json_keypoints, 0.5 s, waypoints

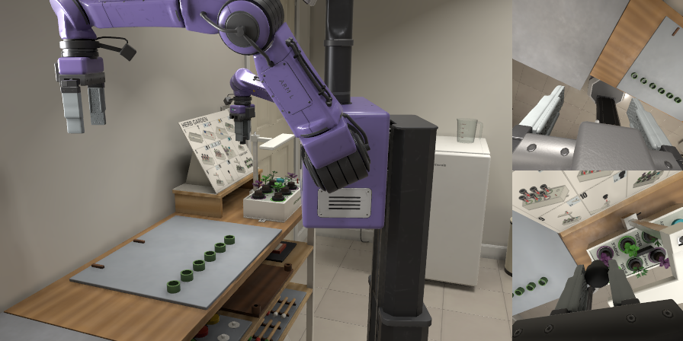R 335 -661 299, 1 1 -100, -54 -84 -2, 32. L 544 218 484, 0 0 -100, 0 -100 0, 94. Base. Camera 155 1105 613, 7 -97 -24, -100 -7 -1
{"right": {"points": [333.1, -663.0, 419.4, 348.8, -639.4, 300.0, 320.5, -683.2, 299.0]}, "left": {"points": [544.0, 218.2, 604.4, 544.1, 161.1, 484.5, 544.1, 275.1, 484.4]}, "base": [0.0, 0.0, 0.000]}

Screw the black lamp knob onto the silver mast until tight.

{"right": {"points": [295.5, -769.9, 453.2, 303.3, -747.1, 333.6, 288.9, -789.0, 332.9]}, "left": {"points": [544.3, 218.0, 604.3, 544.5, 161.0, 484.3, 544.5, 275.0, 484.3]}, "base": [-0.1, 0.0, -0.001]}
